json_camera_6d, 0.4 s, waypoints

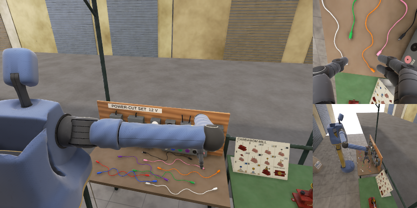R 336 428 1428, 15 89 43, 13 -44 89, 80, tips 0 -59 177, 15 44 174, -15 44 174. Base. Camera 1197, -1 -89 -46
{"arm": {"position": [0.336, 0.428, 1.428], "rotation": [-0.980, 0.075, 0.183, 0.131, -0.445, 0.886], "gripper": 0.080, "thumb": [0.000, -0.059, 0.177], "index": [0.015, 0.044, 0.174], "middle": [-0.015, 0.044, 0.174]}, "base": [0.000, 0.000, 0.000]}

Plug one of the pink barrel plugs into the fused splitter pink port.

{"arm": {"position": [0.343, 0.438, 1.456], "rotation": [-0.956, 0.023, 0.291, 0.253, -0.437, 0.863], "gripper": 0.047, "thumb": [0.000, -0.041, 0.166], "index": [0.015, 0.027, 0.160], "middle": [-0.015, 0.027, 0.160]}, "base": [0.000, 0.000, 0.000]}
